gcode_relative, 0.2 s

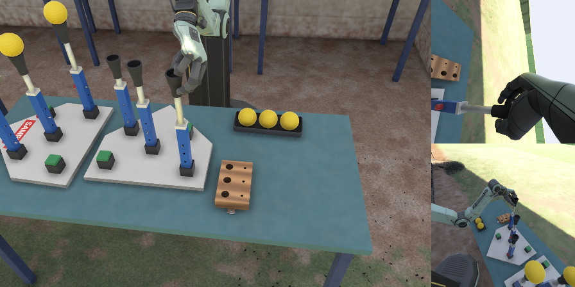R 483 -607 392, -6 -63 -78, 99 -11 1, 36, tips 15 29 147, 31 81 149, 7 87 150, -13 52 69. Base. Camera 1193 -1075 991, -54 46 -71, 67 74 -3

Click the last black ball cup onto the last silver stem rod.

G91 G1 X0.0 Y0.0 Z0.0 A0.0 B0.0 C0.0 S56.6
M100 (thumb) 1.5 -5.5 0.5
M100 (index) 0.0 6.6 0.2
M100 (middle) 1.0 5.2 -0.6
M100 (ring) 0.0 -5.1 6.4
